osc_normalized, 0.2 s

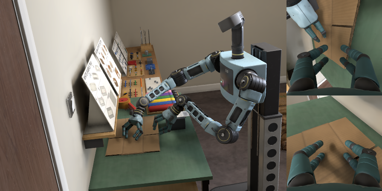R 678 -53 839, 47 65 -60, 82 -58 1, 52, tips 19 -34 131, 19 34 131, -19 33 131, -19 -34 131. L 519 -5 883, 70 -9 -71, -70 5 -71, 30, tips 19 23 131, 19 -23 131, -19 -23 131, -19 23 131. Base. Camera 729 1647 1756, -8 -93 -37, -99 13 -11

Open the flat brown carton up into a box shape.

[0.000, 0.000, 0.000, 0.000, 0.000, 0.000, 0.07, 0.000, 0.000, 0.000, 0.000, 0.000, 0.000, 0.000, 0.000, 0.000, 0.000, 0.000, 0.000, -0.044, 0.004, -0.086, -0.021, -0.211, 0.008, 0.47, 0.000, 0.000, 0.000, 0.000, 0.000, 0.000, 0.000, 0.000, 0.000, 0.000, 0.000, 0.000, 0.000, 0.000, 0.000]
